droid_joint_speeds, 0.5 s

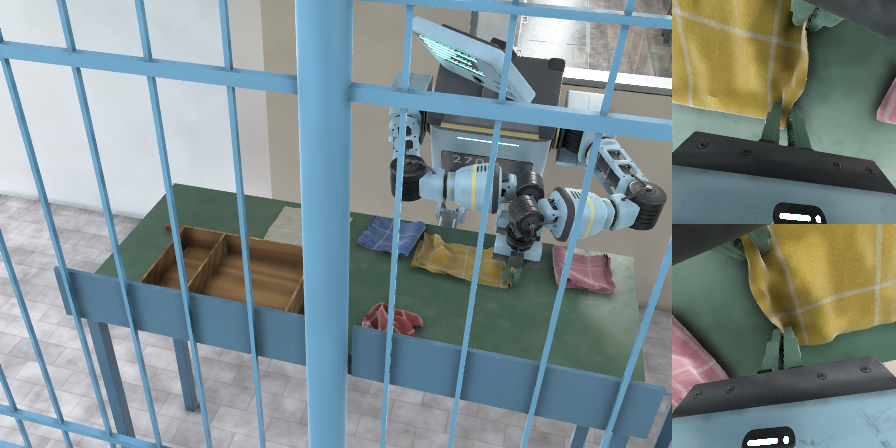R joints 116 -7 -86 88 82 -98 98, 411 116 14, 4 -6 -100, -6 -100 5, 3. L joints 116 31 -84 99 88 -92 -112, 514 118 13, -3 -4 -100, -1 100 -4, 11. Torso joints 340. Base. Camera 1980 75 1170, -79 -23 -58, -28 96 0

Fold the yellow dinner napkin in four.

[0.00, 0.02, 0.00, 0.02, 0.00, 0.00, 0.00, 0.95, 0.00, -0.01, 0.00, 0.00, -0.01, 0.00, 0.01, 0.95, 0.000, 0.000, 0.000, 0.000]
